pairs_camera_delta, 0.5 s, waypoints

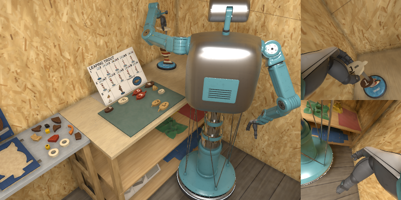R 730 239 1793, -5 92 38, -12 -38 92, 96, tips 15 -12 123, 21 106 124, 4 106 125. L 110 -577 1978, 24 80 55, -22 60 -77, 43, tips 15 -16 124, 21 -74 126, 4 -75 125. Base. Camera 1950, -5 -79 -61

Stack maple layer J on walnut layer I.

R: position x=+0 y=+0 z=+0 thumb thumb_x=+0 thumb_y=+0 thumb_z=+0 | L: position x=+2 y=+10 z=+7 rotation rx=+0.0 ry=+0.1 rz=-0.1 grip=-15 thumb thumb_x=+0 thumb_y=-6 thumb_z=-1 index index_x=+0 index_y=+5 index_z=-1 middle middle_x=+0 middle_y=+1 middle_z=+0 | base forward=+0 left=+0 turn_left=+0.0
